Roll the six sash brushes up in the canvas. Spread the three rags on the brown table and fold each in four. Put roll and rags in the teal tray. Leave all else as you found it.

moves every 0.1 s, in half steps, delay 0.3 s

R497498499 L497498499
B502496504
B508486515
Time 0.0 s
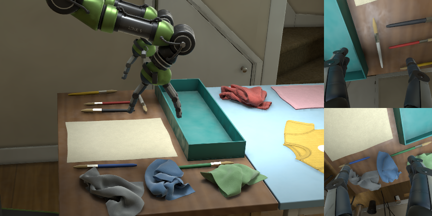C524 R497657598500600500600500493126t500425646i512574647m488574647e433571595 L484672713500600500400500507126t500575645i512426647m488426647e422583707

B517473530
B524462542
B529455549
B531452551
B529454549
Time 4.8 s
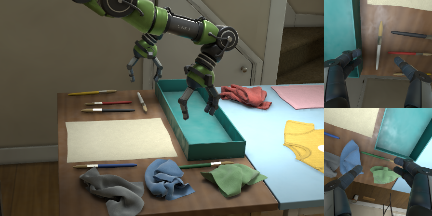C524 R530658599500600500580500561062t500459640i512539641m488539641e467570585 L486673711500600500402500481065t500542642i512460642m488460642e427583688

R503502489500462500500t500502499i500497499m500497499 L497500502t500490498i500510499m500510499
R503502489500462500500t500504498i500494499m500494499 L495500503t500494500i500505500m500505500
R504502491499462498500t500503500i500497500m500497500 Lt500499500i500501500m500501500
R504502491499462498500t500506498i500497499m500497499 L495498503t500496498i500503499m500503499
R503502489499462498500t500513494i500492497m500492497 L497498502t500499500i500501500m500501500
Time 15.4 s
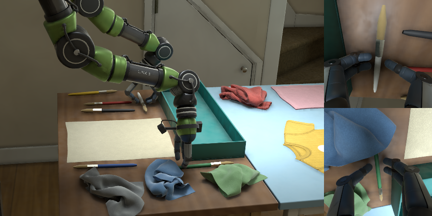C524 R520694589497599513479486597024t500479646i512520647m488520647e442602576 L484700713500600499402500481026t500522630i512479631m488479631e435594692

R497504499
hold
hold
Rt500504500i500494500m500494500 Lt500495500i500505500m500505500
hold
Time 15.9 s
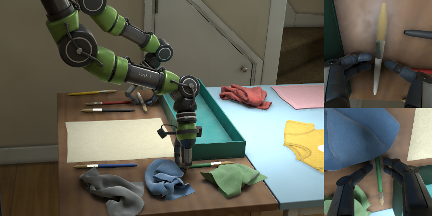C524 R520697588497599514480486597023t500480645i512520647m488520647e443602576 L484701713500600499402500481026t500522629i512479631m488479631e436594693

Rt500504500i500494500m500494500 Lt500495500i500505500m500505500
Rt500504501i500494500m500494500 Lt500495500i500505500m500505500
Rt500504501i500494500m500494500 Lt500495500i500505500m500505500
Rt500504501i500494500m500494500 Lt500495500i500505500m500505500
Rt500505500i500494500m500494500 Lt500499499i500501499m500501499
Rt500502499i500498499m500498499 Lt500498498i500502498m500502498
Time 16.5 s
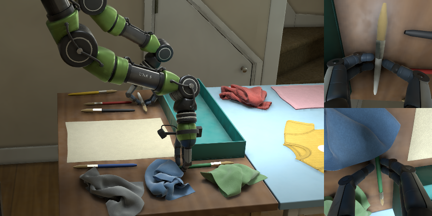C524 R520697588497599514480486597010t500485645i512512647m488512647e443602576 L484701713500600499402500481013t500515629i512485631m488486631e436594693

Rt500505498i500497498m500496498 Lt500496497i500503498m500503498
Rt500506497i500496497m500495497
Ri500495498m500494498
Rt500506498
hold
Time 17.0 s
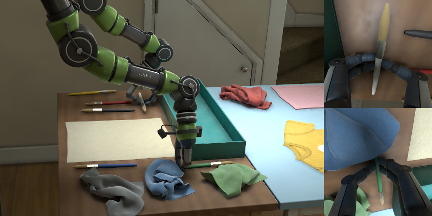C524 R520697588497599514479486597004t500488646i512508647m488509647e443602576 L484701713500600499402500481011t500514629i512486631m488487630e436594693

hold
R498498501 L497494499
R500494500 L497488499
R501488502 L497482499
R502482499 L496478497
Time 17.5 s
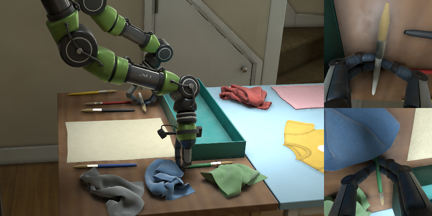C524 R520697589497599514479485597004t500488645i512508647m488509647e443602576 L484701713500600499402500481011t500514629i512486631m488487630e436594692

R500480500m500496498 L495476496
R502478499t500503499i500498499 L495474496
R499478498i500498499m500498499 L494474497
R499478498 L494474497
R498478497 L493476495
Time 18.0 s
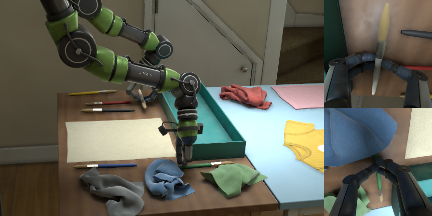C524 R521694589497599514479485597000t500493644i512504645m488504645e442602576 L484697712500600499402500481011t500514629i512486631m488487630e431597690

R499478498 L492478493
R499482498 L490480494
R497486499t500499500i500500501m500500501 L491486496
Rt500499501 L494490497
hold
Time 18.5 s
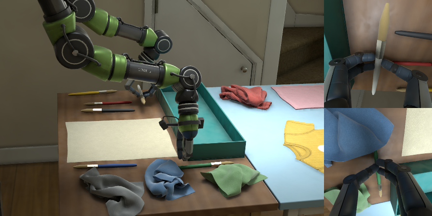C524 R521689588497599514480485597000t500494644i512504645m488504645e440603575 L483692711500600499402500481011t500514629i512486631m488487630e426600688

Rt500503499i500497499m500497499
Rt500504498i500496498m500496498
Rt500504498
Rt500501500i500499500m500499500
Rt500500501m500500501
Rm500500501
R497496499t500501500m500499500 L494498490501500497500
R497494499496498497500m500498499 L488496475502500495500
R496490500495498496500 L477496451501500490500
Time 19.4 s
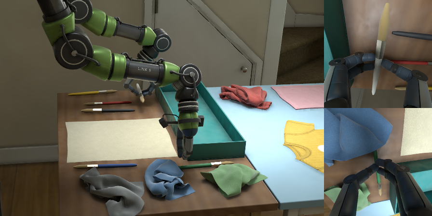C524 R521688588497599514480485597000t500493645i512503646m488504647e440603575 L482691711500600499402500481011t500514629i512486631m488487630e424600688

R496486500492496493500t500502499 L468494426501500486500
R495482498491496492500 L459494411503500485500
R493482499491494492500 L458492404503500485500
R493482499491494492500 L458494404502500487500
R496482500491494492500 L458494404500500488500
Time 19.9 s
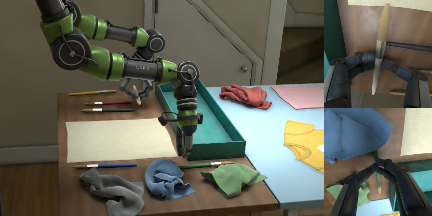C524 R521686588500600510477490597000t500494644i512503646m488503646e437604575 L477690700508600501402508481011t500514629i512486631m488487630e411606681

R496484500491496492500 L458496404500500491500
R496488500493496492500 L459496406501500493500
R497492499495498496500 L460496405501500493500
R497494499 L459496404
L458498404
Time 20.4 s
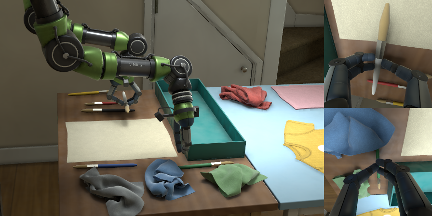C524 R520682588506600503473499596000t500494644i512503646m488503646e433605575 L468689678516599503403516481011t500514629i512486631m488487630e393608675

L459500406
L459502406
L460504405497500502500
L460508405497500506500
L460512405496500509500
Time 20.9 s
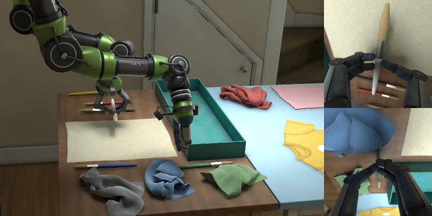C524 R520682588506600502473500596000t500494644i512503646m488503646e432605575 L460689659518598504403519481011t500514629i512486631m488487630e386608676

L462522409496500514500
L466534411495500519500
L474544430495500524500
L484548456494500522500
L493538479494500515500
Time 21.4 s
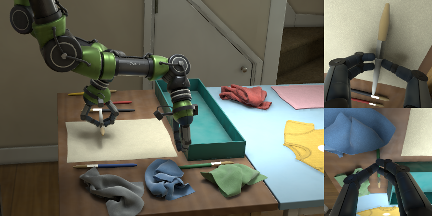C524 R520682588506600502473500596000t500494644i512503646m488503646e432605575 L451693636511599502402511481011t500514629i512486631m488487630e389608675

L496522493
hold
hold
hold
hold
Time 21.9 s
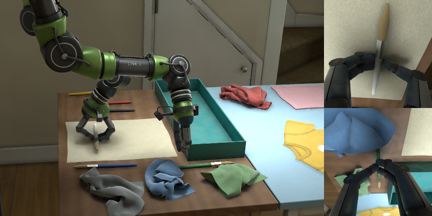C524 R520682588506600502473500596000t500494644i512503646m488503646e432605575 L449700630500600499402500481011t500514629i512486631m488487630e397608671

hold
L501500502
hold
hold
L498500501
hold
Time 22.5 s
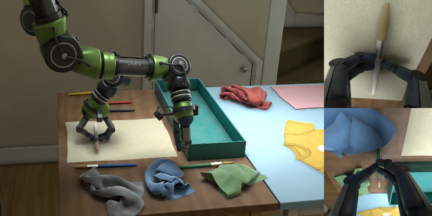C524 R520682588506600502473500596000t500494644i512503646m488503646e432605575 L449700630500600499402500481011t500514629i512486631m488487630e397608671

hold
Rt500498501i500502501m500502501
Rt500484505i500517505m500518505
Rt500463508i500543507m500543507
Rt500444502i500554503m500558501
Rt500451497i500551496m500552495
Rt500469494
Rt500484495i500518494m500516495
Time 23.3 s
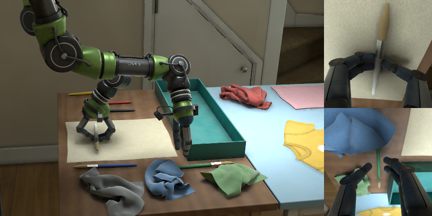C524 R520682588506600502473500596046t500468652i512531653m488531653e432605575 L449700630500600499402500481011t500514629i512486631m488487630e397608671

Ri500508497m500506498
hold
Rt500508500i500493500m500492500 Lt500498499i500502499m500502499
Rt500512500i500488500m500488500 Lt500501500i500501500m500501500
Rt500511499i500489499m500489499 Lt500502500i500498500m500498500
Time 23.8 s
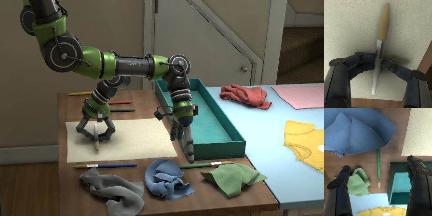C524 R520682588506600502473500596126t500425646i512574647m488574647e432605575 L449700630500600499402500481011t500514629i512486631m488487630e397608671

Rt500510499i500490499m500490499 Lt500503500i500497500m500497500
Rt500511500i500489500m500489500 Lt500503500i500495500m500495500
Rt500512500i500488500m500488500 Lt500504500i500495500m500495500
Rt500512500i500488500m500488500 Lm500496500
Rt500511496i500488495m500488495 Lt500502500
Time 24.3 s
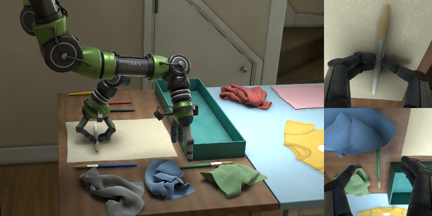C524 R520682588506600502473500596097t500442646i512556647m488556647e432605575 L449700630500600499402500481017t500518629i512484631m488484631e397608671

Rt500512491i500488490m500488490
Rt500514485i500487485m500487485
Rt500512488i500489489m500489489
Rt500511493i500489494m500490494
Rt500510497i500490498m500490498
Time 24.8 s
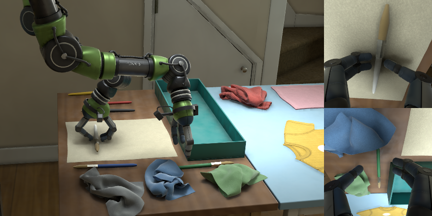C524 R520682588506600502473500596055t500463637i512535637m488535637e432605575 L449700630500600499402500481023t500521629i512480631m488480631e397608671

Rt500506499i500494499m500494499
Rt500506500i500494500m500495500
Rt500502499i500498499m500499499
Rt500504498i500497499m500497499
Rt500501500i500499500m500499500
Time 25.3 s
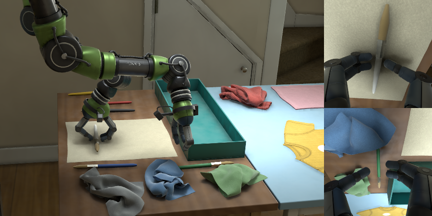C524 R520682588506600502473500596029t500476630i512522631m488523631e432605575 L449700630500600499402500481023t500521629i512480631m488480631e397608671

Rt500503500i500498500m500498500
Rt500499501i500501501m500501501
Rt500500501i500500501m500499500
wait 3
Ri500500499
hold
hold
R498502501 L497484506500504496500
R500504500 L496468514498510492500
R501508502 L494458526499520489500
R501508502 L494458538499528489500
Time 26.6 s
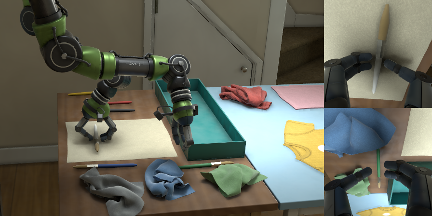C524 R520682588506600502473500596024t500479630i512520630m488520630e432605575 L449700630500600499402500481023t500521629i512480631m488480631e396608671

R501510502 L496466546501534490500
R500510500 L497474548501536490500
R500512500 L497480548504538491500
R500512500 L497484548505538493500
R500512500498502501500 L498486549505538493500
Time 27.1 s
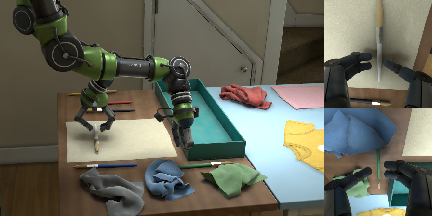C524 R520684588506600502473500596024t500479630i512520630m488520630e434605576 L448692638508600497400508500023t500521629i512480631m488480631e387608676

R500510500 L497488548506536494500
R501510502 L495490549506536494500
R501512502 L497492548506536494500
R501512502 L498494549509536495500
R500512500 L500496548509536495500
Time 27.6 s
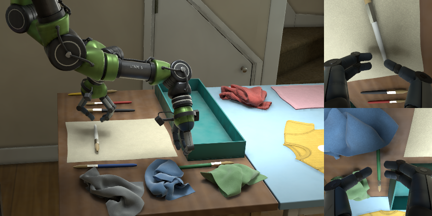C524 R520687588506600501473500596024t500479630i512520630m488520630e435604576 L448689647512599497404513526023t500521629i512480631m488480631e382608678

R500510500 L498496549510536497500
R500512500 L497498548509536500500
R500512500 L499498547509536500500
R500512500 L500500548507536501500
R499510498 L500500548507538501500
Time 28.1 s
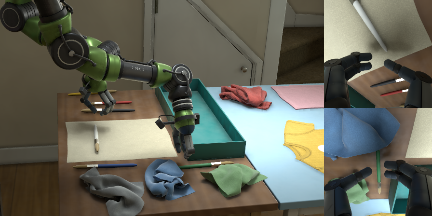C524 R521690589506600501473500596024t500479630i512520630m488520630e437604577 L448688660515599498417513555023t500521629i512480631m488480631e376607680

R499510498 L500500548508538502500
R498512501501502502500 L500502548508536502500
R498512501 L500502548508536502500
R500510500 L500504548506536503500
R499512498 L500506548507536505500
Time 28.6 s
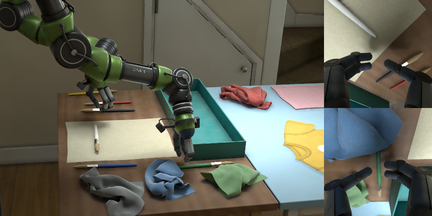C524 R521693588506600501473500596024t500479630i512520630m488520630e439603577 L448688671513599499437509577023t500521629i512480631m488480631e372607680

R500512500 L501508550506536506500
R498512501 L501510550506538506500
R498510501 L501514550504538507500
R498510501 L501518547502536508500
R500508500 L502524540500530509500
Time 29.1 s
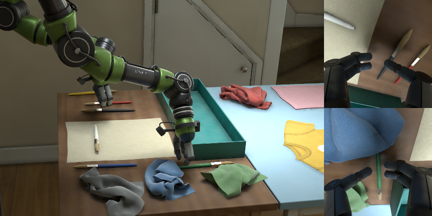C524 R521696589505600502474500597024t500479630i512520630m488520630e441602578 L449689682509600500461503592023t500521629i512480631m488480631e369606678

R499508498 L501526530500522509500
L500518516501512506500
R497502499 L499508507
hold
hold
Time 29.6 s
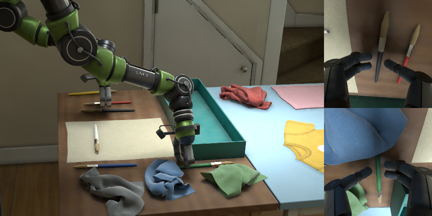C524 R521698589505600502474500597024t500479630i512520630m488520630e443602579 L449694691502600499483501599023t500521629i512480631m488480631e371607675

L499500498500500500500
hold
hold
L497502499
R500502500 L497506499
R500504500 L497510499
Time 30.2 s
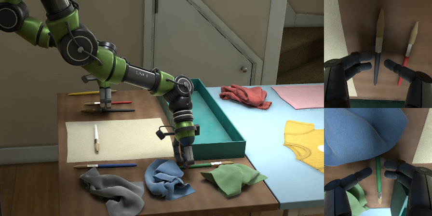C524 R521698589505600502474500597024t500479630i512520630m488520630e442602579 L449695691501600500484501599023t500521629i512480631m488480631e371607675

R499506498498500501500 L500514500
R499508498 L500518500
R500508500 L499520498
R500508500 L499518498
R498506501501500502500 L499518498501500502500
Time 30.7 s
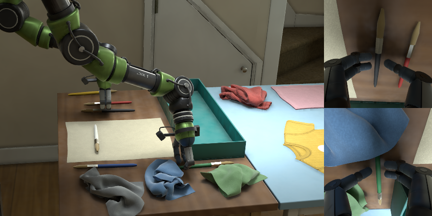C524 R521700589505600501474500597024t500479630i512520630m488520630e444601579 L449697691501600500484501599023t500521629i512480631m488480631e373607675

R497506499 L500514500
R499504498 L499510498
L497506499
Rt500499500 L497504499
Lt500501501
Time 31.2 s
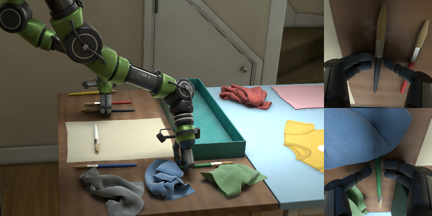C524 R522701589504600501474500597024t500479630i512520630m488520630e446600580 L449701691500600500484500599023t500521629i512480631m488480631e375607675

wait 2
Rt500504501i500495500m500495500 Lt500496501i500505500m500505500
hold
Rm500495500 Li500505500m500505500
Rt500505500i500495500m500495500 Lt500496501i500505500m500505500
Ri500495500m500495500 Lt500496501i500505500m500505500
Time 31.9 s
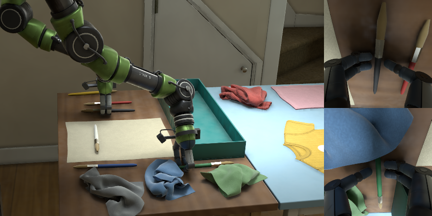C524 R522701589504600501474500597020t500481629i512518630m488518630e446600580 L449702691500600500484500599020t500519629i512482631m488482631e375607675

Rt500504500i500495500m500495500 Lt500496501i500505500m500505500
Rt500504500i500495500m500495500 Lt500501500i500501499m500501499
Rt500500501i500500499m500500499 Lt500498499i500502498m500502498
Rt500502499i500499499m500499499 Lt500497498i500503498m500503498
Rt500503498i500498498m500498498
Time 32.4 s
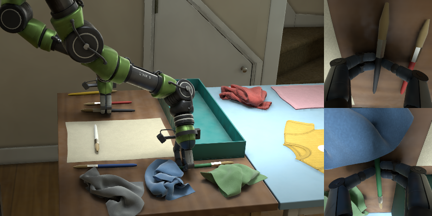C524 R522701589504600501474500597007t500487629i512512631m488511631e446600580 L450701691500600500484500599010t500515629i512488632m488488631e375607675

hold
Ri500497499m500497499
hold
Rt500503499
hold
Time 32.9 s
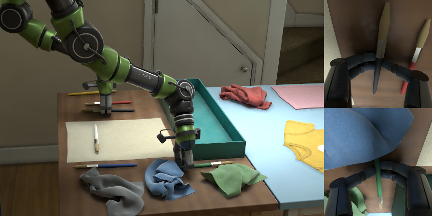C524 R522702589504600501474500597006t500488628i512511630m488511630e446600580 L450702691500600500484500599010t500515628i512488631m488488630e375607675

hold
R498496501 L497498499
R498492501 L497494499
R500484500 L497486499
R499478498500502500500 L497480499
R499476498 L497476499i500502499
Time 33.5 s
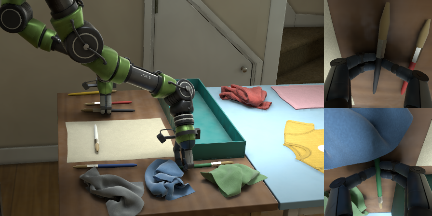C524 R522701589504600501474500597006t500488629i512511630m488511631e446600580 L449701691500600500484500599010t500515628i512488631m488488631e375607675

R499476498500504500500 L497476499t500498500m500502499
R499476498t500503499i500497499m500497499 L499476498
R499476498500504500500 L499478498
R499480498t500501502i500498501m500498501 L498480501t500497499
R499484498t500502502i500497501m500496501 L498486501
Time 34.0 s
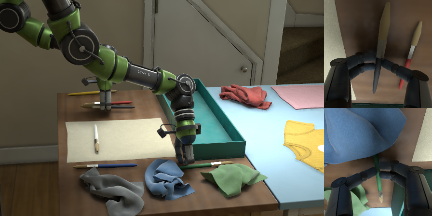C524 R522696589504600501476500597001t500491628i512509629m488508630e443601579 L449697691500600500484500599010t500515629i512488631m488488631e372607675

Rt500503502i500496501 L498490501
Rt500501500i500499500m500499500
Rt500504498i500497499m500497499
Rt500504497i500497498m500497498
hold
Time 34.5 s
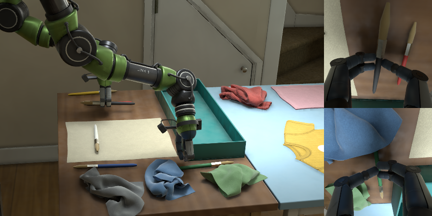C524 R522693588503600501477500597000t500494629i512505630m488504630e442602578 L449694691500600500484500599010t500515629i512488631m488488631e371607675

R497496499t500501500i500499500m500499500 L499498494501496497500
R497490499m500499500 L498494488501490493500
R497482499501500502500t500501500 L497490474501480490500
R499474498 L496488465500472488500
R501470497499500503500 L499488457499466489500
R503470498500500504500 L499490453498464492500
R509470500502500503500 L500490452496464493500
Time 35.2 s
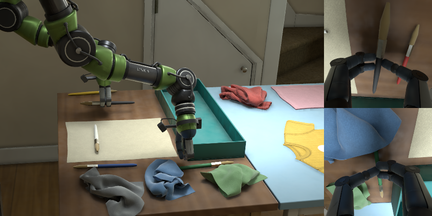C524 R522691588503600501477499597000t500495629i512504630m488504630e441602578 L449693688504600501477500597010t500515629i512488631m488488631e370607677

R513470499504500503500 L502492451496464493500
R516472500504500503500 L500492452494464494500t500497498
R519474501504500503500 L499494450494464494500t500496497
R522476502504502503500 L499494450493464495500t500497498i500501499
R522478502505500502500 L501496449494464497500
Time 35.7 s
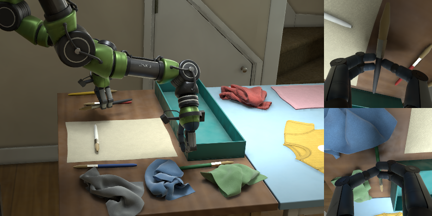C524 R524685588501600503477498597000t500495629i512504630m488504630e442602578 L450691678511599501451504587010t500515629i512488631m488488631e372607679

R523482503505500502500 L502496451492464498500i500502499
R525482504505500502500 L502498451492464498500
R523484503505500502500 L500498452493464499500t500497498i500503499
R517488502 L502498451493464499500
R512492500503500501500 L502498451491464500500m500503498
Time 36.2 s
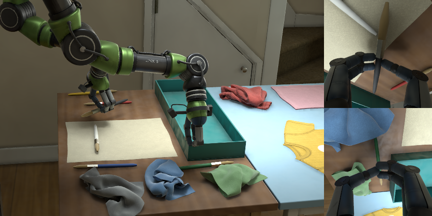C524 R529680589499600506477494597000t500495629i512504630m488504630e446600578 L450690667514599500429510569010t500514628i512487631m488488631e376608679

L501500449492464502500
L502502451492464502500t500497499m500503499
L502502451493464504500t500498499i500502499m500502499
L500502452493464504500
L502502451494464506500t500497499m500503499
